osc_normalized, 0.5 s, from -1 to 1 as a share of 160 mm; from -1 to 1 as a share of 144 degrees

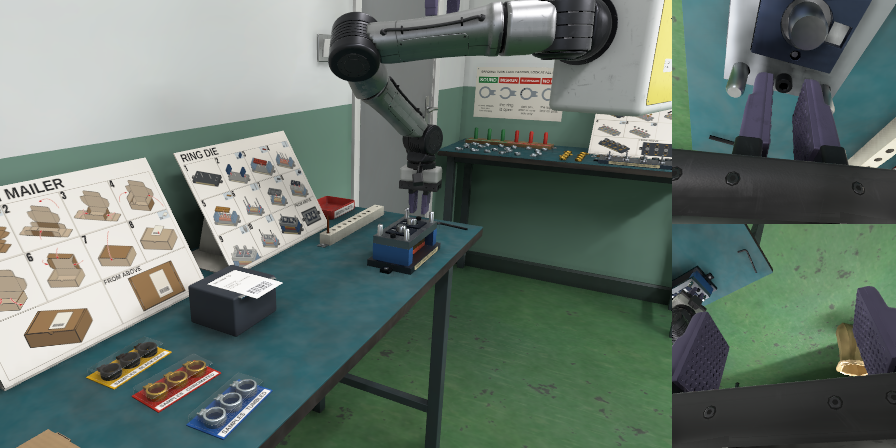R 598 -170 1394, 0 0 -100, 0 -100 0, 94. L 364 197 907, 0 0 -100, 92 40 0, 19. Base. Camera -418 1217 1271, 69 -65 -31, -68 -73 0

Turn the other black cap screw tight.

[0.000, 0.000, 0.000, 0.000, 0.000, 0.000, -1.00, -0.001, 0.003, 0.046, 0.000, 0.000, 0.393, 0.61, 0.000, 0.000, 0.000]
